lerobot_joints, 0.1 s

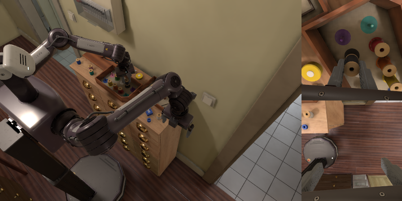R joints 7 140 -15 96 -78 49 91, 349 -529 279, 0 0 -100, 0 -100 0, 110. L joints 110 -8 -122 64 -66 33 -142, 547 -49 64, 0 0 -100, -82 57 0, 26. Torso joints 882. Base. Camera -35 -699 1087, 44 35 -83, 59 -81 -2
{"right_j1.pos": 7.0, "right_j2.pos": 140.4, "right_j3.pos": -14.9, "right_j4.pos": 96.4, "right_j5.pos": -78.5, "right_j6.pos": 49.0, "right_j7.pos": 91.4, "right_grip.pos": 100, "left_j1.pos": 109.8, "left_j2.pos": -7.7, "left_j3.pos": -122.2, "left_j4.pos": 63.8, "left_j5.pos": -66.3, "left_j6.pos": 32.6, "left_j7.pos": -141.7, "left_grip.pos": 24, "t1.pos": 882.2, "forward.pos": 0.0, "left.pos": 0.0, "turn_left.pos": 0.0}

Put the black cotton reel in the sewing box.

{"right_j1.pos": 7.0, "right_j2.pos": 140.4, "right_j3.pos": -15.0, "right_j4.pos": 96.3, "right_j5.pos": -78.5, "right_j6.pos": 49.0, "right_j7.pos": 91.4, "right_grip.pos": 100, "left_j1.pos": 107.9, "left_j2.pos": -7.8, "left_j3.pos": -122.9, "left_j4.pos": 63.6, "left_j5.pos": -64.9, "left_j6.pos": 31.1, "left_j7.pos": -141.2, "left_grip.pos": 21, "t1.pos": 882.2, "forward.pos": 0.0, "left.pos": 0.0, "turn_left.pos": 0.0}
